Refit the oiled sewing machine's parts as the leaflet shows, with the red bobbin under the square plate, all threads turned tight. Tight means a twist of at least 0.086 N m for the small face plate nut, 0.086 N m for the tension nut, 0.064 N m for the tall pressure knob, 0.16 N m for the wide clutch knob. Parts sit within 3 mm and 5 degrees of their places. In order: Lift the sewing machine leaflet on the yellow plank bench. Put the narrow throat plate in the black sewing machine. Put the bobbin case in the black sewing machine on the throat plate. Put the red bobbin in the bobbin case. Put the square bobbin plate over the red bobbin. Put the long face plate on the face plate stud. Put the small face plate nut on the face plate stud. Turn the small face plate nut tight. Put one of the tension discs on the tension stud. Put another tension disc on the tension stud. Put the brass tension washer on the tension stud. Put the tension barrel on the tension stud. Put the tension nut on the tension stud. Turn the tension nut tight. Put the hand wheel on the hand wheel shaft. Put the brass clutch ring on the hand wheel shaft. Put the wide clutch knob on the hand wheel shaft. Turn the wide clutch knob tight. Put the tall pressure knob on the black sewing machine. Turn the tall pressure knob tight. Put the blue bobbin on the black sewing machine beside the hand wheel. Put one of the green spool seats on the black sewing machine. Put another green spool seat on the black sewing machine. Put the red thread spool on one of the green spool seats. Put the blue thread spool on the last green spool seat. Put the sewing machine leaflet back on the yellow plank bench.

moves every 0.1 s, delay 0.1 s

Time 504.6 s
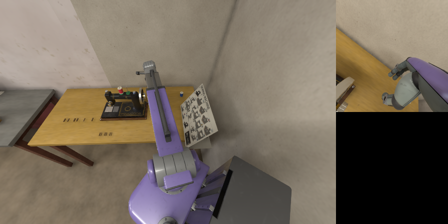C552 R473659446501600495507504600043t515519622i524576623m507577623r491531578l482532570e480609396 E445552

R558533521501534497500
R557532521501534498500
R557533522501534498500
R557533523501534499500
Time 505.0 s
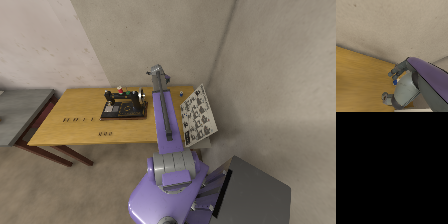C553 R496672454501600496551503586043t515519622i524576623m507577623r491531578l482532570e488620406 E445552

R557533524501535499500
R557533523502535499500
R556534521502534499500
R551534518502530499500
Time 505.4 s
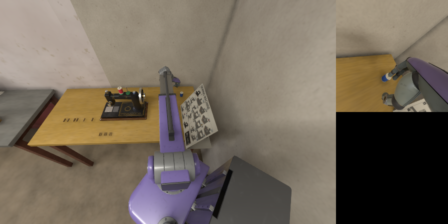C553 R518685463499600497584502554043t515519622i524576623m507577623r491531578l482532570e499631421 E445552

R543535514502525499500
R528531509501517498500
R514526504501509499500
R504515500
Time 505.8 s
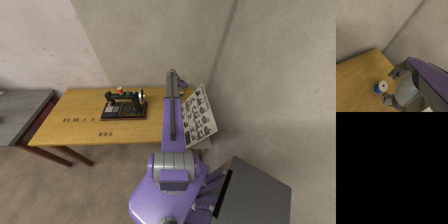C553 R535698469499600500598501522043t515519622i524576623m507577623r491531578l482532570e509644435 E445552

hold
hold
hold
hold
hold
